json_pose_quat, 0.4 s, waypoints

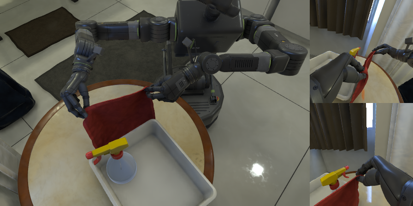R 611 -495 940, 69 31 -65, 64 -69 35, 0, tips 15 38 125, 25 48 125, 8 50 127, -10 43 56, -22 42 51. L 525 -283 941, -22 -80 -56, -91 37 -17, 0, tips 14 -38 126, 23 -48 125, 7 -50 126, -10 -43 56, -22 -42 51. Camera 1023 -284 1581, -57 3 -82, 4 100 0
{"right": {"position": [0.611, -0.495, 0.940], "rotation": [0.010, 0.818, 0.395, 0.417], "gripper": 0.000, "thumb": [0.015, 0.038, 0.125], "index": [0.025, 0.048, 0.125], "middle": [0.008, 0.050, 0.127], "ring": [-0.010, 0.043, 0.056], "little": [-0.022, 0.042, 0.051]}, "left": {"position": [0.525, -0.283, 0.941], "rotation": [0.342, 0.459, -0.754, 0.321], "gripper": 0.000, "thumb": [0.014, -0.038, 0.126], "index": [0.023, -0.048, 0.125], "middle": [0.007, -0.050, 0.126], "ring": [-0.010, -0.043, 0.056], "little": [-0.022, -0.042, 0.051]}}

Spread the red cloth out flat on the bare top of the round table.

{"right": {"position": [0.613, -0.495, 0.940], "rotation": [0.009, 0.818, 0.395, 0.418], "thumb": [0.017, 0.058, 0.118], "index": [0.022, 0.040, 0.122], "middle": [0.005, 0.040, 0.121], "ring": [-0.011, 0.043, 0.056], "little": [-0.021, 0.041, 0.052]}, "left": {"position": [0.527, -0.281, 0.941], "thumb": [0.017, -0.058, 0.118], "index": [0.021, -0.040, 0.121], "middle": [0.006, -0.042, 0.121]}}
